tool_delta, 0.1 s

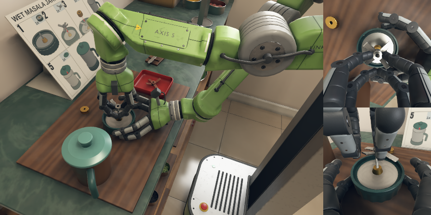R -84 528 468, -97 25 -1, -1 0 100, 126, tips 19 -73 146, 18 69 147, -18 54 146, -18 -53 146. L -91 480 454, 0 100 1, 99 0 13, 13, tips 18 15 146, 18 -14 145, -18 -5 145, -18 6 145. Base. Camera 568, 5 71 70, 100 -7 0

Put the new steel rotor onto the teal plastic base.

R492502500500499500500t500500500i500500500m500453492r500546492 L496500501500500499487t500485493i500521490m500521488r500479488 B500500500
